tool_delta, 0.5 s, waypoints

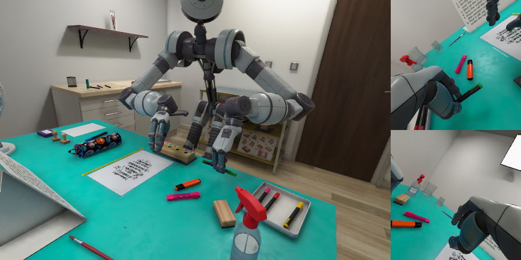R -135 345 723, -8 84 -53, -13 -54 -83, 30, tips 22 33 153, 34 83 154, 9 84 155. L 130 404 687, 10 99 6, 46 -10 88, 7, tips 21 -43 153, 33 -71 155, 9 -71 154. Base. Camera 466, 2 34 94, 100 -6 0

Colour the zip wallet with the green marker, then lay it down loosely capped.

R469499500496499499501t500499500i500501500m500501500 L498503538512500511493t501485495i498509497m500506498 B500500500
